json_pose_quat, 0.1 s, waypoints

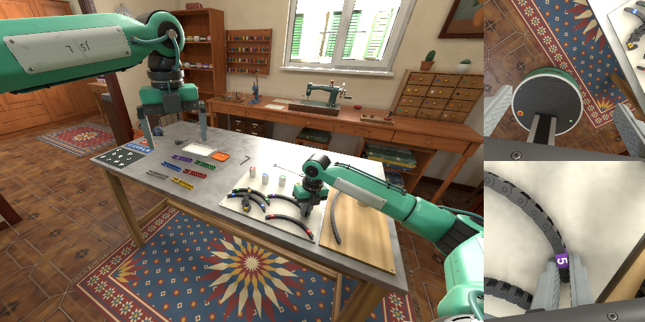R 528 -436 844, 0 0 -100, -20 -98 0, 11. L 574 -31 1192, 0 0 -100, 0 -100 0, 110. Camera 130 -25 1387, 80 -30 -52, -35 -94 0
{"right": {"position": [0.528, -0.436, 0.844], "rotation": [0.001, 0.995, -0.100, -0.001], "gripper": 0.011}, "left": {"position": [0.574, -0.031, 1.192], "rotation": [0.001, 1.000, 0.000, 0.001], "gripper": 0.110}}

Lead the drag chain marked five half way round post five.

{"right": {"position": [0.530, -0.434, 0.866], "rotation": [0.001, 0.983, -0.183, 0.001], "gripper": 0.000}, "left": {"rotation": [0.000, 1.000, 0.000, 0.001]}}
